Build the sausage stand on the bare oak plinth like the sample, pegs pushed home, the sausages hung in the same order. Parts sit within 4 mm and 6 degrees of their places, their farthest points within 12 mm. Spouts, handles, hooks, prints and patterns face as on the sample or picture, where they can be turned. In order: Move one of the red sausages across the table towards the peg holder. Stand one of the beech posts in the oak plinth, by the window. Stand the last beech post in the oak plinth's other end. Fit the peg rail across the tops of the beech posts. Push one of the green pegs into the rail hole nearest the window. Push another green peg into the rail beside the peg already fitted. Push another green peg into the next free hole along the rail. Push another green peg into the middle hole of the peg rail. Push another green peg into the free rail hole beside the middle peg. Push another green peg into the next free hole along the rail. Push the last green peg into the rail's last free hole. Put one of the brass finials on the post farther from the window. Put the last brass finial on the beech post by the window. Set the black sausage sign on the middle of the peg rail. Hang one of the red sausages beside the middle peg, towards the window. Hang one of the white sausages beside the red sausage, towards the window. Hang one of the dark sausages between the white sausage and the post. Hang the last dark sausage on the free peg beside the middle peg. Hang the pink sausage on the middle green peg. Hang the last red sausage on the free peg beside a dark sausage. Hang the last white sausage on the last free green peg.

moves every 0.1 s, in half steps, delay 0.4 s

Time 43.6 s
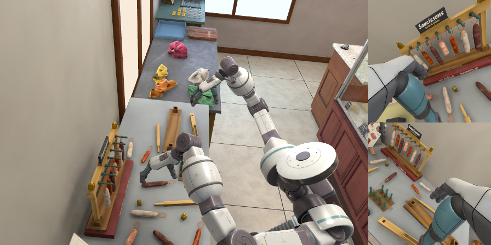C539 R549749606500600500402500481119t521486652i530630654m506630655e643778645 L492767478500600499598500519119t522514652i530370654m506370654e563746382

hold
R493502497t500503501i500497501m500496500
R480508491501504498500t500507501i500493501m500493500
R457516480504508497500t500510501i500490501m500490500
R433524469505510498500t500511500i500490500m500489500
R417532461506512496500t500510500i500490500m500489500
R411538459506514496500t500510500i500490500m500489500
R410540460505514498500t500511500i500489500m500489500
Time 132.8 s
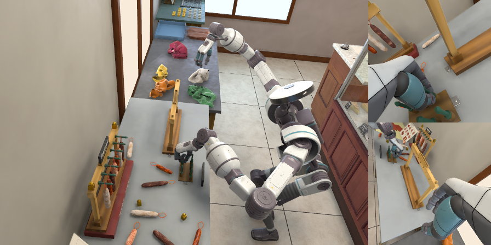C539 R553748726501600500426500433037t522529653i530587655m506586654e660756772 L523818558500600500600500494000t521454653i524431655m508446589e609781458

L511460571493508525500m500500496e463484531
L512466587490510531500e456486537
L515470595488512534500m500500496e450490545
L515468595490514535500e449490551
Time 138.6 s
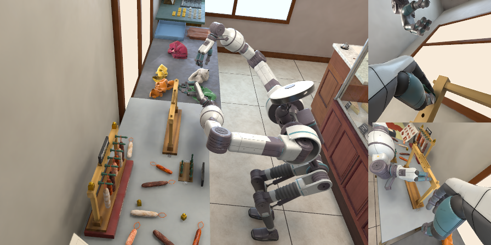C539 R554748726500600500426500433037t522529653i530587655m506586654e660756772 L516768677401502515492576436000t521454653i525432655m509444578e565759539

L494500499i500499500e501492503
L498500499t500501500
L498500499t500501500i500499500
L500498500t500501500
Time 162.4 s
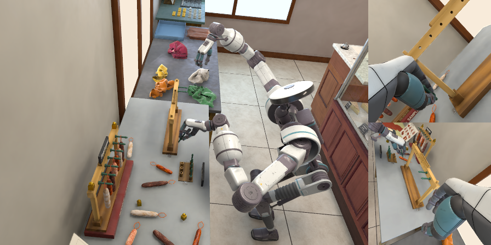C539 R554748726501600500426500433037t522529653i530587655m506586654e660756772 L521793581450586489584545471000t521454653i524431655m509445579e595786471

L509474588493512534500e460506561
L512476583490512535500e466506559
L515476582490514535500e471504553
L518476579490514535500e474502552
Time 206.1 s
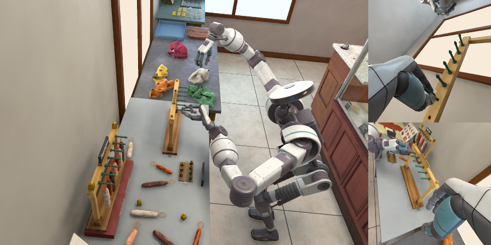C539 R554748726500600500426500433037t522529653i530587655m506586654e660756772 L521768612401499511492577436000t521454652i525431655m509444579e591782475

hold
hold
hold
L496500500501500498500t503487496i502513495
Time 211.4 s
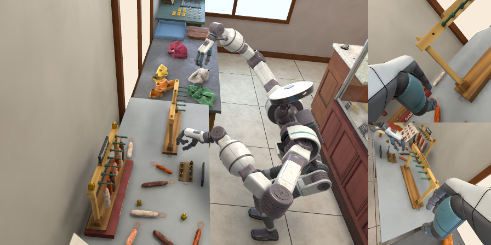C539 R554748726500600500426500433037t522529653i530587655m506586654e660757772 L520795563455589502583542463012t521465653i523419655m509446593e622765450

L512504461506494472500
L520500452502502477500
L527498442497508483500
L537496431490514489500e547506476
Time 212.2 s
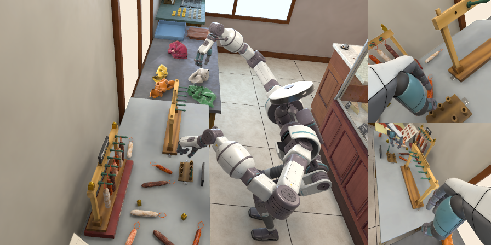C539 R553748727500600500426500433037t522529653i530587655m506586654e660756772 L526797547495599511596507473012t521465653i523419655m509446593e628763447

L505522489
L501512498498502499500
hold
hold
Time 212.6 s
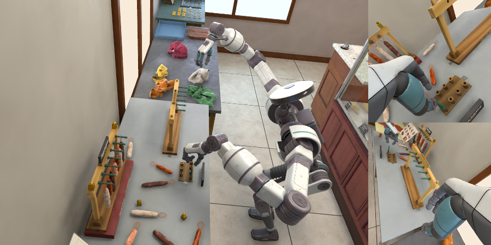C539 R554748726500600500426500433037t522529653i530587655m506586654e660756772 L534798534499600502592501462012t521465653i523419655m509446593e638765442

L500500500
L500502500
L500506500
L500510500
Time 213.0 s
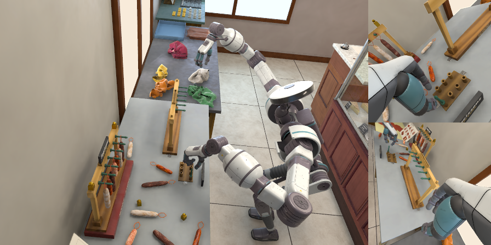C539 R553748726500600500426500433037t522529653i530587655m506586654e660756772 L535801532500600500592500460012t521465653i523419655m509446593e639766441

L500518500
L500524500
L500530500
L500532500500498500500
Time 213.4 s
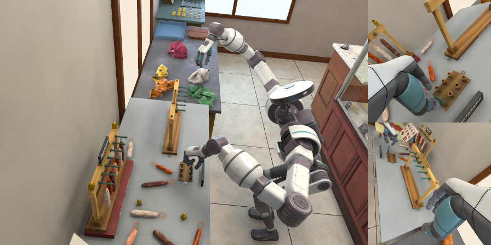C539 R554748726500600500426500433037t522529653i530587655m506586654e660756772 L535802532500600500592500460012t521465653i523419655m509446593e639766441

L500532500
L502532501
L500532500
L500532500
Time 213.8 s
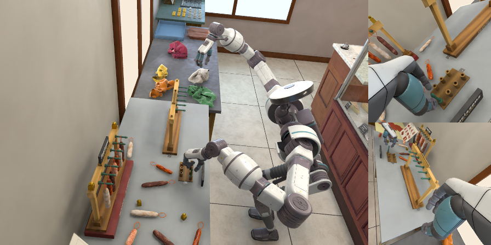C539 R554748726500600500426500433037t522529653i530587655m506586654e660756772 L535806532500600500592500460012t521465653i523419655m509446593e639768441

L500530500
L502528501
L502520501
L500514500
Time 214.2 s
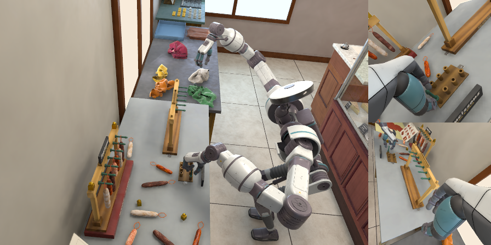C539 R554748726500600500426500433037t522529653i530587655m506586654e660756772 L535814533500600500592500461012t521465653i523419655m509446593e640770441

L500506500
L500502500t500499500i500501500
L500498500t500496500i501504500
hold
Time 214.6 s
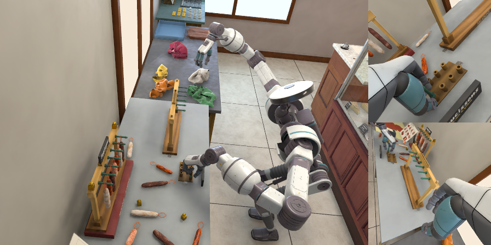C539 R553748726500600500426500433037t522529653i530587655m506586654e660756772 L535819533500600500592500461012t521465653i523419655m509446593e640771440

Lt500496500i501505500
Lt500496500i500504500
Li500504500
Lt500496500i500504500
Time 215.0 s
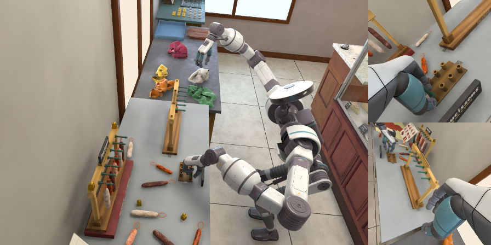C539 R553748726500600500426500433037t522529653i530587655m506586654e660756772 L535820533500600500592500461009t522463653i523421655m509446593e640772440

Lt500496500i501504500
Lt500496500i501505500
Lt500496500i501505500
Lt500498500i499500500
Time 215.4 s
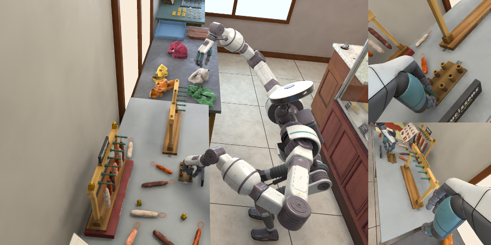C539 R553748726500600500426500433037t522529653i530587655m506586654e660756772 L535819533500600500592500461002t522459653i524426655m509446593e640772440

Lt500497499i500504499m500500499
Re500500500 L500494500t500493498i501508497m500500496e500490500
L500484500t501489496i502512495
L500464500i502511496m500500496
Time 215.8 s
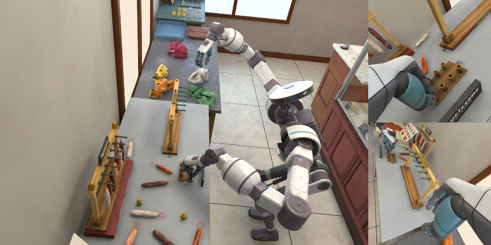C539 R553748726500600500426500433037t522529653i530587655m506586654e660756772 L535819533500600500592500461000t522455653i525429656m509446593e640772440

L501452503t501488496i502511496m500500496
L500448509501502507500t501489497m500500496
L497450516500504515500m500500496
L496456527500504524500m500500496
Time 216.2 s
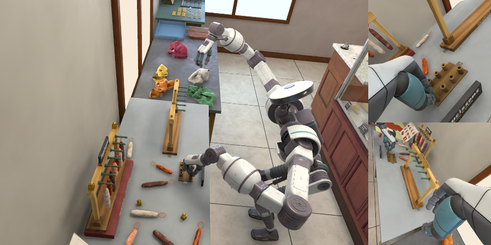C539 R553748726500600500426500433037t522529653i530587655m506586654e660756772 L535817533500600500592500461000t521454653i524431654m509446590e640770440

L495460535500504533500
L495464540501506536500m500500496
L495466540501508536500
L492466540498508537500e502498501
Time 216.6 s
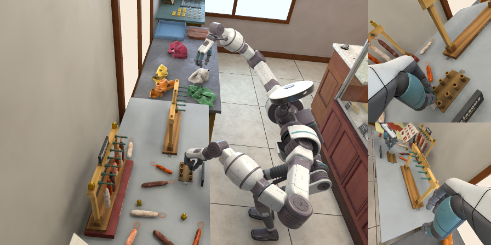C539 R553748726500600500426500433037t522529653i530587655m506586654e660756772 L534806535492600500591507459000t521454653i525430655m509446585e640769441

L489468541498506537500t502490497m500499498e498498499
L486470544498506537500e490500502
L484474543498506537500
L481476544498508537500
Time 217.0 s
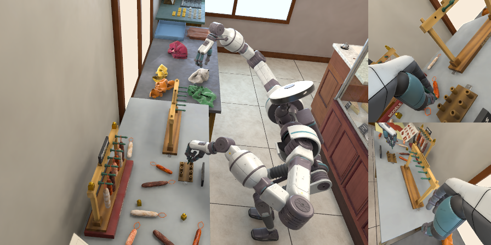C539 R554748726500600500426500433037t522529653i530587655m506586654e660756772 L532798543467594501584530455000t521454653i525430655m509446581e642769440

L479476545496508536500
L478478547496506536500
L479480550496506538500
L484480552494506537500
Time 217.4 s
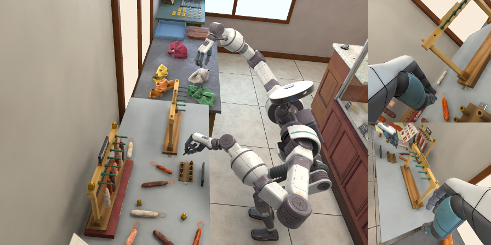C539 R554748727500600500426500433037t522529653i530587655m506586654e660756772 L528791552443582501572550451000t521454653i525430655m509445579e639769441

L488478554494506537500e453514524
L494476559496504538500e451510524
L500476562496504538500
L505478564494504537500
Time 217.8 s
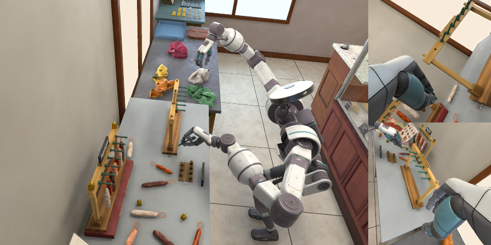C539 R553748726500600500426500433037t522529653i530587655m506586654e660756772 L523786563424565502554565446000t521454653i525430655m509445579e632771444

L510478564494504537500
L515476567496504538500t503489497e443522537
L519474568496504538500e440520543
L521474569495504535500e440520547
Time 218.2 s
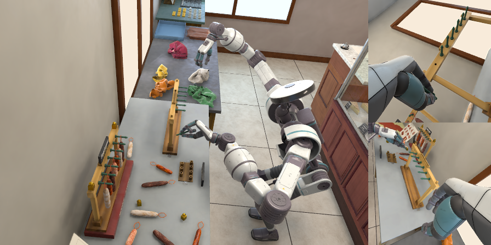C539 R554748726500600500426500433037t522529653i530587655m506586654e660755772 L522779575410543503533574442000t521454653i525430655m509445579e622774449

L515474567496502533500e442520548
L499482550496502527500e455516541
L482490534496502518500
L475498515
